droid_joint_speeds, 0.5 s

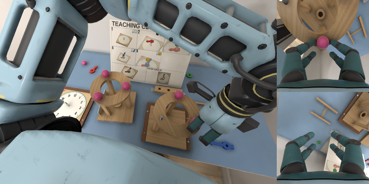R joints 129 42 -115 94 -62 91 94, 483 -202 250, 0 0 -100, -66 75 0, 40, tips 18 -29 131, 19 28 131, -19 27 130, -19 -28 131. L joints 124 -2 -94 104 -56 73 71, 257 -121 202, -4 -8 -100, 87 -49 0, 38, tips 18 27 131, 19 -27 131, -19 -27 131, -19 27 131. Torso joints 543. Head 21 58. Camera 117 24 518, 49 19 -85, 36 -93 0

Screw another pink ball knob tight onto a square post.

[0.00, 0.00, 0.00, -0.01, 0.00, 0.00, 0.00, 0.64, 0.000, 0.000, 0.000, 0.000, 0.000, 0.000, 0.000, 0.000, 0.000, 0.000, 0.000, 0.000, 0.42, -0.08, -0.28, 0.00, 0.31, -0.25, 1.63, 0.66, 0.000, 0.000, 0.000, 0.000, 0.000, 0.000, 0.000, 0.000, 0.000, 0.000, 0.000, 0.000, -0.002, 0.00, 0.00]
